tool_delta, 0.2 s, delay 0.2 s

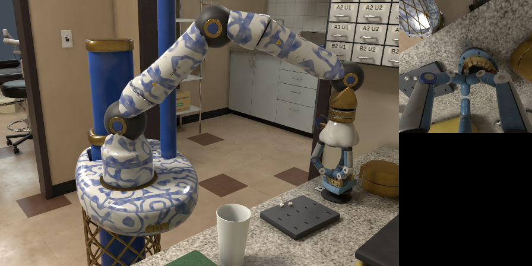R 345 398 836, 1 100 -1, 96 -1 -27, 2, tips 0 -10 132, 8 6 133, -6 3 131. Base. Camera 463, 0 32 95, 100 -1 0

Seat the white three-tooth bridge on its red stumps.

R500500500500500500504t500498500i502501500m498501500
